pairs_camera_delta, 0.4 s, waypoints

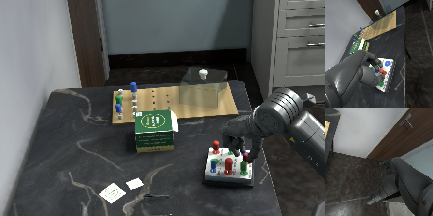R 281 -384 1588, 6 84 55, -88 -22 42, 96, tips 15 -12 123, 21 106 124, 4 106 125, -13 107 122, -28 104 102. L 193 108 1172, 3 81 58, 53 48 -70, 18, tips 15 -30 124, 24 -64 125, 6 -63 125, -10 -39 62, -22 -39 56. Camera 796, -5 -84 -55

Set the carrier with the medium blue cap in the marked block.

R: position x=+0 y=+0 z=+0 rotation rx=+0.0 ry=+0.0 rz=+0.0 | L: position x=-5 y=-18 z=-6 rotation rx=+0.0 ry=-0.4 rz=-0.3 grip=+1 thumb thumb_x=+0 thumb_y=+1 thumb_z=+0 index index_x=+0 index_y=-1 index_z=+0 middle middle_x=+1 middle_y=-1 middle_z=+0 ring ring_x=+0 ring_y=-1 ring_z=+3 little little_x=+1 little_y=+1 little_z=+3
